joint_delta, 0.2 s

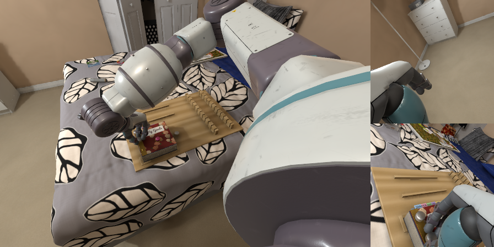R joints -48 122 57 124 63 -100 154, 591 -358 772, 1 0 -100, 9 -100 0, 12, tips 20 40 154, 34 72 154, 9 72 154. L joints 91 44 -23 104 49 -104 27, 789 337 1074, 0 0 -100, -100 0 0, 119, tips 22 14 152, 30 -130 154, 6 -130 154. Torso joints 346. Base. Head -60 45. Camera 202 -71 1298, 35 -61 -71, -87 -50 0

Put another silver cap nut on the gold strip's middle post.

R522525479475566493564499t501499500i500501500m500499499 L503499500501501497501500 T498 B500500500 E501500
